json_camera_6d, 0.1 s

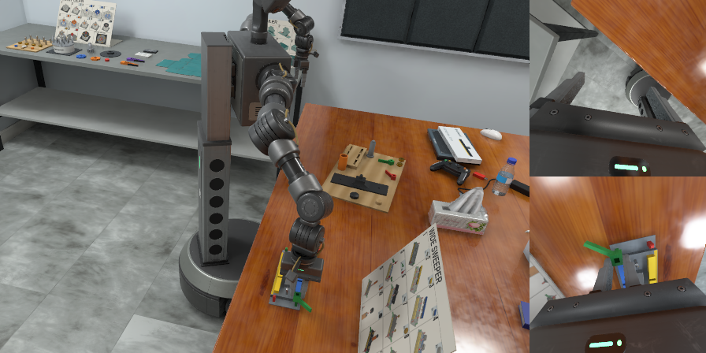R 93 325 1239, -7 85 53, -98 -17 14, 19. L 183 -507 2327, -7 85 53, 23 53 -82, 110. Base. Camera 975, 7 -85 -53
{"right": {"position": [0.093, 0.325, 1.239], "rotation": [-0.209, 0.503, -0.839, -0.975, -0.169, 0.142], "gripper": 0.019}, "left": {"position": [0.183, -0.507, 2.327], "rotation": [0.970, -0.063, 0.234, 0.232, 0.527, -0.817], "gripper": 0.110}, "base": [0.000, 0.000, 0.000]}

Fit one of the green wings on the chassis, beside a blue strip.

{"right": {"position": [0.093, 0.331, 1.242], "rotation": [-0.209, 0.502, -0.839, -0.975, -0.169, 0.142], "gripper": 0.000}, "left": {"position": [0.183, -0.507, 2.327], "rotation": [0.970, -0.063, 0.234, 0.232, 0.527, -0.817], "gripper": 0.110}, "base": [0.000, 0.000, 0.000]}
